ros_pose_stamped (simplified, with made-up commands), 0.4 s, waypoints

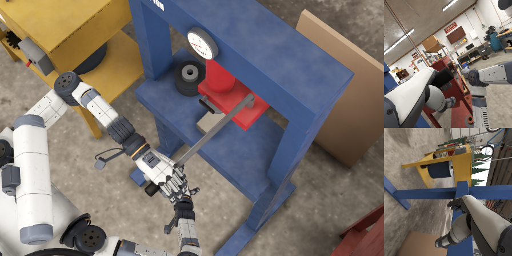R 438 -165 811, 68 5 -73, 4 99 11, 88, tips 15 -5 124, 21 98 126, 4 98 126, -13 99 122, -27 96 107. L 294 -255 1230, -10 -61 -79, -7 80 -60, 26, tips 15 -27 124, 21 -67 126, 4 -67 125, -12 -68 122, -28 -70 110. Camera 111 -541 2535, 26 27 -93, 69 -73 -2
right_pose: {position: {x: 0.4383, y: -0.1649, z: 0.8112}, orientation: {x: 0.037, y: 0.929, z: 0.043, w: 0.365}}
right_gripper: {position: 0.0882}
right_thumb: {thumb_x: 0.0148, thumb_y: -0.0050, thumb_z: 0.1243}
right_index: {index_x: 0.0214, index_y: 0.0980, index_z: 0.1259}
right_middle: {middle_x: 0.0041, middle_y: 0.0984, middle_z: 0.1256}
right_ring: {ring_x: -0.0126, ring_y: 0.0994, ring_z: 0.1220}
right_little: {little_x: -0.0273, little_y: 0.0959, little_z: 0.1066}
left_pose: {position: {x: 0.2943, y: -0.2554, z: 1.2300}, orientation: {x: 0.015, y: -0.946, z: 0.320, w: 0.057}}
left_gripper: {position: 0.0256}
left_thumb: {thumb_x: 0.0150, thumb_y: -0.0265, thumb_z: 0.1245}
left_index: {index_x: 0.0209, index_y: -0.0674, index_z: 0.1255}
left_middle: {middle_x: 0.0042, middle_y: -0.0669, middle_z: 0.1249}
left_ring: {ring_x: -0.0124, ring_y: -0.0678, ring_z: 0.1216}
left_little: {little_x: -0.0276, little_y: -0.0702, little_z: 0.1095}

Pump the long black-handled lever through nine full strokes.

right_pose: {position: {x: 0.4385, y: -0.1649, z: 0.8110}, orientation: {x: 0.037, y: 0.930, z: 0.043, w: 0.364}}
right_gripper: {position: 0.0883}
right_middle: {middle_x: 0.0042, middle_y: 0.0991, middle_z: 0.1257}
right_little: {little_x: -0.0280, little_y: 0.0990, little_z: 0.1049}
left_pose: {position: {x: 0.2982, y: -0.2558, z: 1.2939}, orientation: {x: 0.045, y: -0.935, z: 0.320, w: 0.144}}
left_gripper: {position: 0.0255}
left_thumb: {thumb_x: 0.0153, thumb_y: -0.0262, thumb_z: 0.1241}
left_index: {index_x: 0.0209, index_y: -0.0670, index_z: 0.1250}
left_middle: {middle_x: 0.0042, middle_y: -0.0671, middle_z: 0.1250}
left_little: {little_x: -0.0274, little_y: -0.0702, little_z: 0.1095}
